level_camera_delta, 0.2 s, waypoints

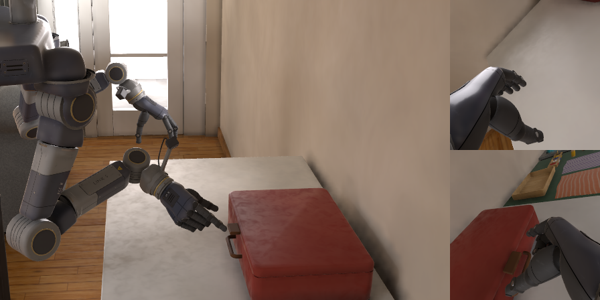R -2 738 1514, 83 53 16, 19 0 -98, 65, tips 15 -8 124, 15 101 125, 6 43 74, -10 40 66, -21 39 60. L -199 736 2041, 0 100 0, -100 0 2, 85, tips 15 3 124, 21 -97 125, 3 -96 125, -13 -97 121, -28 -97 106. Base. Camera 858, 1 35 94, 100 -2 0

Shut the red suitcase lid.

R495489498499498503501t500498499i500503499m500500500r500500500l500500500 L500500500500500500507t500504500i500496500m500496500r500496500l500496499 B500500500
